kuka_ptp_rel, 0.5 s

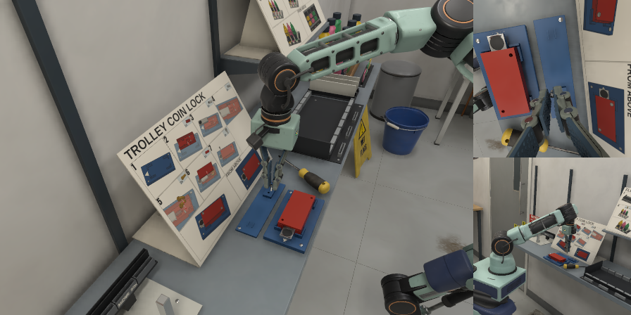R joints 53 63 73 83 119 -78 -52, 586 -129 81, 1 -1 -100, 97 -25 1, 7. Torso joints 305. Camera 585 472 615, 11 -78 -61, -99 -12 -3

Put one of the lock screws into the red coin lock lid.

PTP_REL {A1 -1.59, A2 -1.44, A3 3.46, A4 8.25, A5 -0.45, A6 0.64, A7 -7.25}
GRIP(0.3)
